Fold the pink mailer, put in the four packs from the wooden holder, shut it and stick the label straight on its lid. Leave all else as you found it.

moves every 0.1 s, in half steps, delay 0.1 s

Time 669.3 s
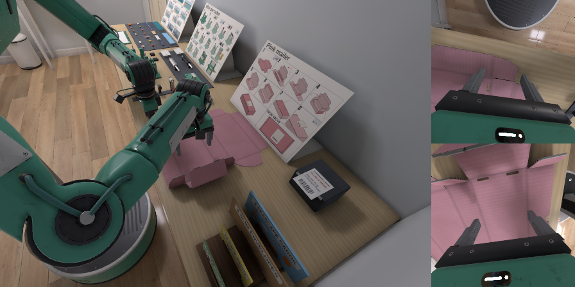C548 R491633364499600500411500454101e458572276 L446639398502600496454504589076e387588472

R496532499
R498514502
hold
hold
R498498500
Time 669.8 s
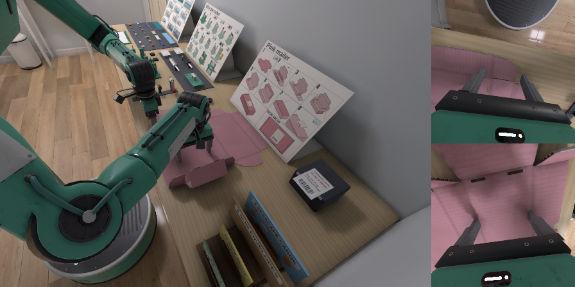C548 R491641364500600500411500454101e457575277 L446640398502600496454504589076e387588472

hold
hold
hold
R496496499
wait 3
R500510502 L497514504
R502520502 L497530506
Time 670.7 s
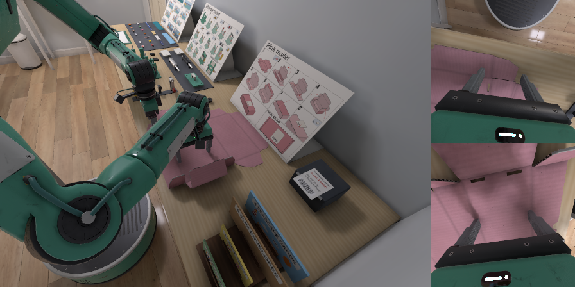C548 R490640363500600500411500454101e456574277 L446640398502600496454504589076e387588472

R500526502 L497532504
R498528500 L498524500
R498530498 L498514500
hold
hold
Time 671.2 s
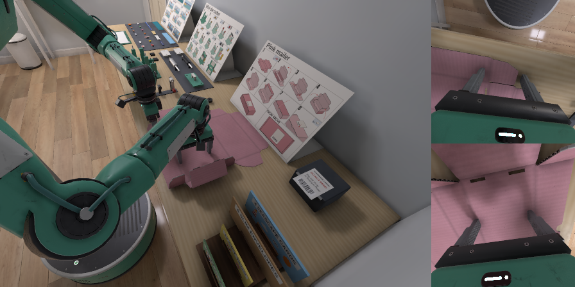C548 R491642364500600500411500454101e456575279 L446644399502600497454504589076e386588472

L501510492498502500500
L507506485
L509506481
L509504481
R496530499 L506502487
L504496490
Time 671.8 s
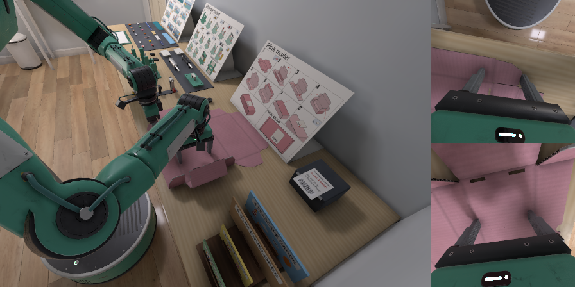C548 R491642364500600500411500454101e456575279 L447644397502600496455504589076e387589470

L504486490496500497500
L504476489492500497500
L507466485489500494500e502494511
L510462479487500494500
L513462472487500494500
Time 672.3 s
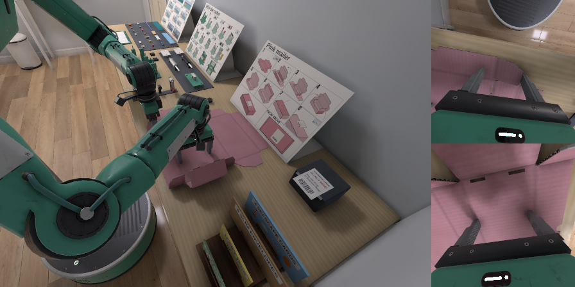C548 R491642364500600500411500454101e456575279 L447640396504600494455507589078e387588471

L513470472489500494500
L498502500492500497500
L482538531498500500500
L482550531
L496538511
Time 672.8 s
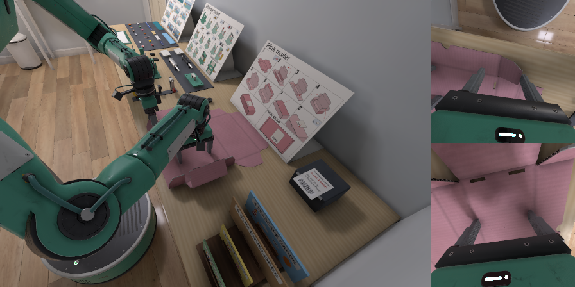C548 R491642364500600500411500454101e456575279 L447638397506599489455512588076e385588474

L506518491496500497500
L512498480494500497500
L512476478492500497500
L509462481494500497500
L515458472e526494490
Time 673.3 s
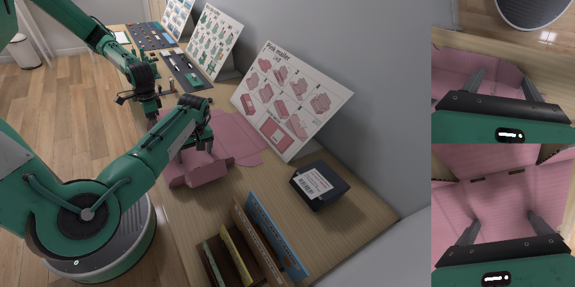C548 R491642364500600500411500454101e456575279 L447641396507599486454516588077e383589473

L521460463
L525470452500500500500
L528482446502500502500
L528500446
L527516450
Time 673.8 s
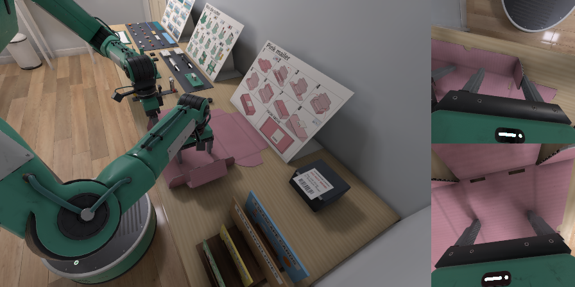C548 R491642364500600500411500454101e456575279 L453632385508599485455516588076e392589465

L523528459
L517536471498500498500
L511536484
L507526495
L512492512
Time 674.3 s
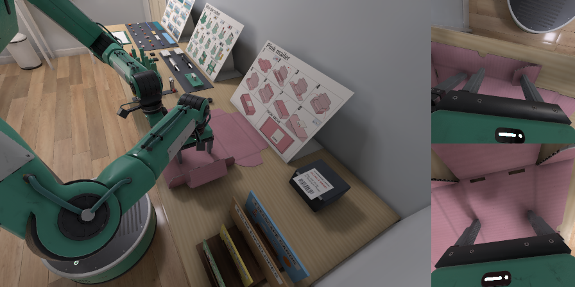C548 R491642364500600500411500454101e456575279 L458639375508599485455516588076e396591455

L523462530502500500500e521480520
L537462557504500503500e527472533
L541476578506500503528
L518496593506500503500
L489506598506500503500
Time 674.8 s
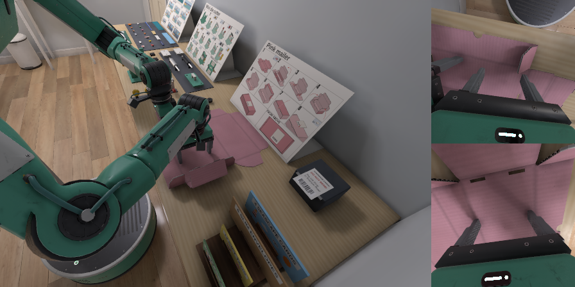C548 R491642364500600500411500454101e456575278 L465634388506599489454513588093e399585464

L473512599505500505500
L471516598507500505500
L471524596508500503500e459484562
L475532585506500503500
L484538554504500503500
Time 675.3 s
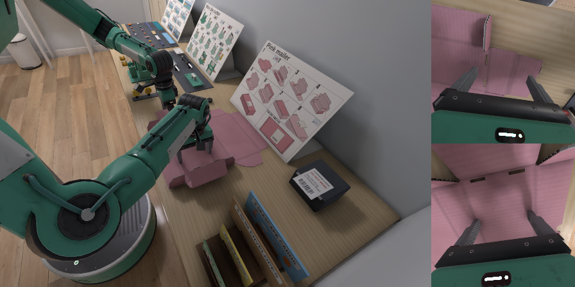C548 R491642364500600500411500454101e456575278 L459638412503600494454507589104e390583478

L494540521504500503500
L499526504
L502510498
hold
hold
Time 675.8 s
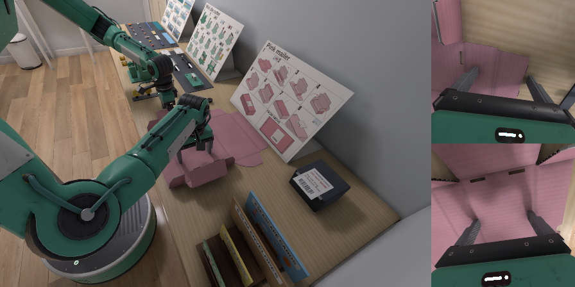C548 R491642364500600500411500454101e456575279 L457644419501600497454503589104e386583481

L505506493
L509504485
L512504480
L511502482
L506500487
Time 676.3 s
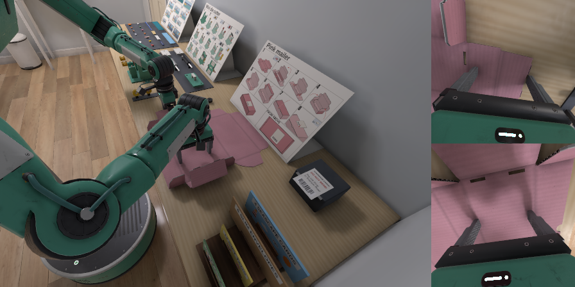C548 R491642364500600500411500454101e456575279 L458644418501600497454503589104e388583479

L506496491496500497500
L506486491494500497500
L506476489493500495500
L507468485491500494500
L509466481491500494500
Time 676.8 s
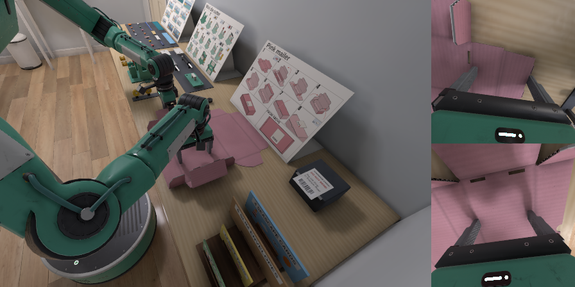C548 R491642364500600500411500454101e456575278 L458642417503600495454506589106e387583480

L512466476489502494500
L513468470489502494500
L516472464489500494500
L516482466
L500508498496500499500e495498507
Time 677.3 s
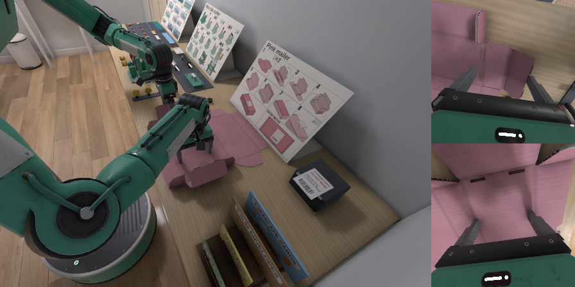C548 R491642364500600500411500454101e456575278 L460633414506599490454512588106e389582480

L482536533502500502500e473496524
L479552539502500502500
L488550524502500500500
L500532500
L509512481
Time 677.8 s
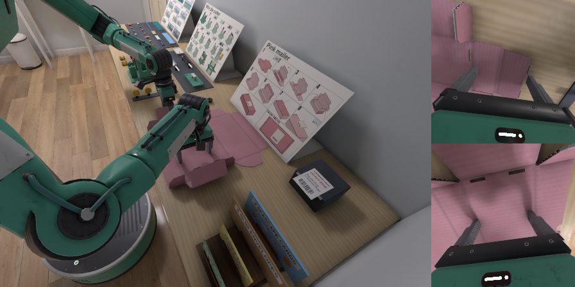C548 R491642364500600500411500454101e456575278 L457641418504600492454509588104e385582482

L515488474
L515474474
L518472467
L521478459494502497500
L525488452491502494500
